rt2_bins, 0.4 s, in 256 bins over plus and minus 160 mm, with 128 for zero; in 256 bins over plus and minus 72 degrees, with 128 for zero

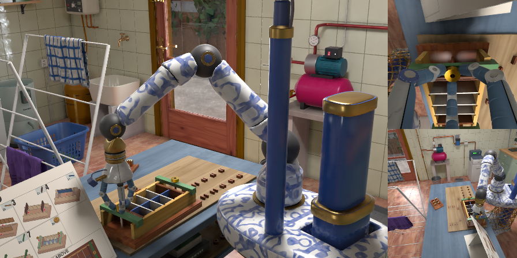R 312 413 112, -1 -1 -100, 95 -32 0, 26, tips 0 -21 146, 18 11 145, -19 10 146. Base. Camera -812 1000 785, 75 -58 -33, -62 -78 -2

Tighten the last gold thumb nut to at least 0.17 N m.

0 128 128 128 129 129 206 210 128 128 128 128 128 128 128 128 128 128 128 128
